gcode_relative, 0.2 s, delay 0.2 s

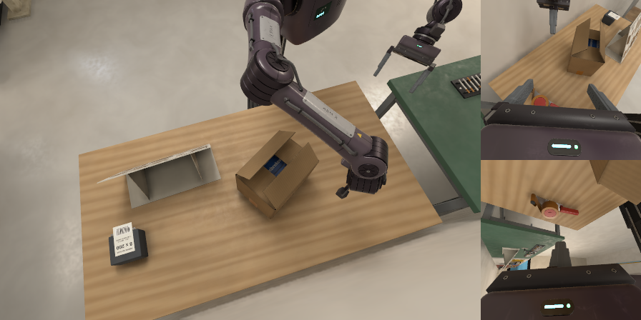R 550 -196 356, -19 68 -71, -96 -27 0, 0. L 438 39 434, 20 -69 -70, -96 -27 0, 109. Base. Camera 551 -674 1069, -31 22 -92, 63 78 -3

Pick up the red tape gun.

T1 G91 G1 X-0.3 Y-1.6 Z-0.1 A0.0 B0.0 C0.0 S0.1
T2 G91 G1 X-0.3 Y-1.8 Z0.1
M100 (base) 0.0 1.3 0.1
